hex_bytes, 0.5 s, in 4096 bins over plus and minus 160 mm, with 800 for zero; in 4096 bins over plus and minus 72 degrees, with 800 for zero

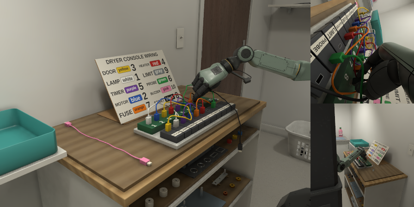R 184 328 1073, -49 80 35, -71 -13 -69, 2, tips 18 42 148, 26 71 151, 8 54 76, -14 52 67. Base. Camera 1267, 0 32 95, 100 0 0

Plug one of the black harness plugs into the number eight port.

800800800800800800FFF8098367DE8117D07D9800800800800800800800800800
